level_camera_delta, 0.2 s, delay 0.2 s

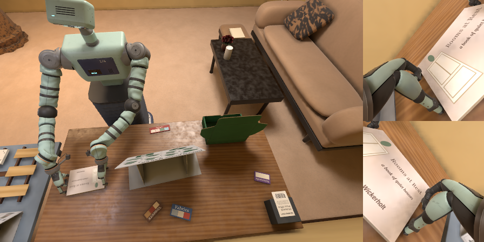R -625 991 212, 1 100 -1, 30 -2 -95, 49, tips 13 -10 103, 16 25 74, 3 79 106. L -420 992 255, 1 100 -2, -11 2 99, 55, tips 13 11 103, 17 -35 53, 4 -79 105. Base. Camera 1769, 1 84 54, 100 -2 0

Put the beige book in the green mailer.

R516500504500500500502t501499500i500503490m501501499 L484500497500500500499t502500500i500500500m500500501 B500500500
